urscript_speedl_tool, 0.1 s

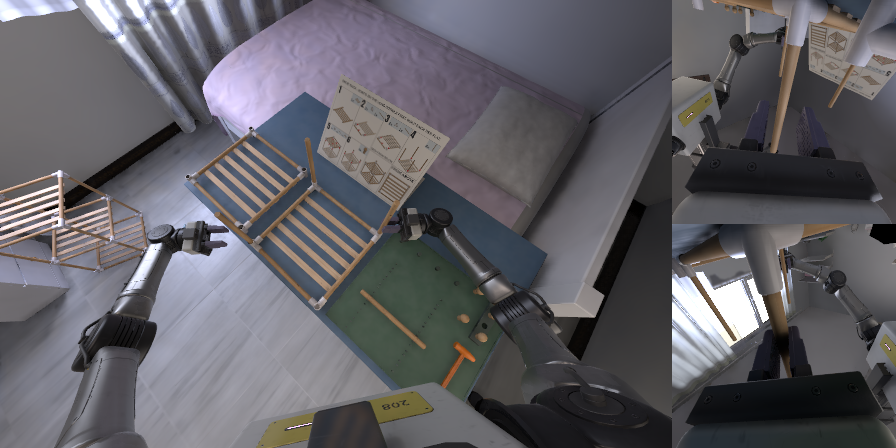R 162 681 259, -100 -2 -7, 7 0 -100, 14. L -361 674 220, 100 0 6, -6 0 100, 36. Base. Camera 785, 0 93 36, 100 0 0

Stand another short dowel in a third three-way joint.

speedl(in_tool([0.024, 0.005, 0.000, 0.04, 0.09, 0.00]), a=5) # right
rq_move(156) # right
speedl(in_tool([0.000, 0.000, 0.000, 0.00, 0.00, 0.00]), a=5) # left
rq_move(156) # left
set_base([0.000, 0.000, 0.00])
